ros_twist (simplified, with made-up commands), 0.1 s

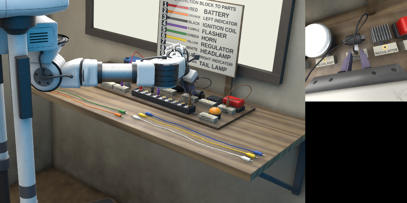R 908 162 57, 52 19 -83, 34 -94 0, 23. Base. Camera -218 -1372 727, 49 80 -36, 86 -51 5

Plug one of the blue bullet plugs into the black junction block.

twist: {linear: {x: -0.039, y: -0.017, z: 0.064}, angular: {x: -0.03, y: 0.05, z: -0.04}}
gripper: {position: 0.023}
cmd_vel: {linear: {x: 0.000, y: 0.000}, angular: {z: 0.00}}
